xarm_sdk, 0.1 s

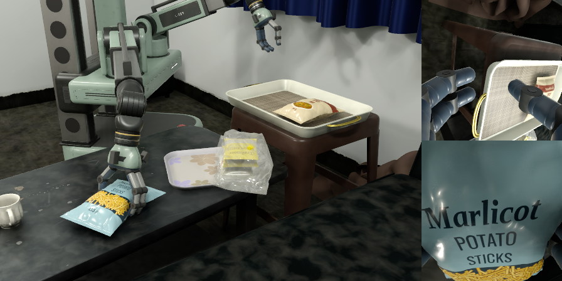R 311 -886 440, -9 -34 -94, 94 -34 3, 88, tips 0 -54 145, 12 51 147, -12 52 146. L 603 2 653, 46 -35 -82, 66 -49 57, 34, tips 0 26 145, 12 -25 147, -12 -25 147. Camera 739 -1762 1020, -20 89 -40, 98 21 -2
right.set_servo_cartesian([311.2, -885.8, 439.8, 178.1, 20.6, 69.5])
right.set_gripper_position(590)
right.move_thumb(0.0, -53.5, 145.1)
right.move_index(11.5, 50.6, 146.8)
right.move_middle(-11.5, 51.6, 146.4)
left.set_servo_cartesian([602.7, 2.3, 653.2, 145.0, 0.2, 53.1])
left.set_gripper_position(228)
left.move_thumb(0.0, 26.0, 145.1)
left.move_index(11.5, -25.2, 146.9)
left.move_middle(-11.5, -24.9, 146.8)

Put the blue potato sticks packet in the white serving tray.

right.set_servo_cartesian([311.2, -886.3, 458.3, 178.1, 20.7, 69.5])
right.set_gripper_position(492)
right.move_thumb(0.0, -50.5, 145.0)
right.move_index(11.5, 49.3, 147.1)
right.move_middle(-11.5, 49.5, 146.5)
left.set_servo_cartesian([602.7, 2.4, 653.2, 145.0, 0.2, 53.1])
left.set_gripper_position(231)
left.move_thumb(0.0, 25.4, 145.1)
left.move_index(11.5, -25.5, 147.0)
left.move_middle(-11.5, -25.5, 146.9)
